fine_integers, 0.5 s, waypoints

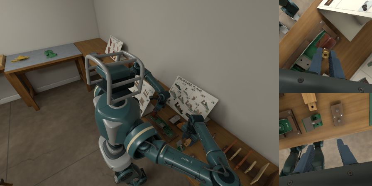R 350 -268 1042, -1 0 -100, 0 -100 0, 50. L 389 81 998, -1 30 -95, 86 49 15, 16. Base. Camera -153 -482 1826, 42 64 -65, 84 -55 0
35039,-26763,104242,-31378,-74,151,4994,38891,8092,99782,-14665,-25671,-3921,1587,0,0,0

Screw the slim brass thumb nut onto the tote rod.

35042,-26757,104263,-31395,-45,164,4994,38858,7909,99699,898,-30997,-4863,903,6,-5,0
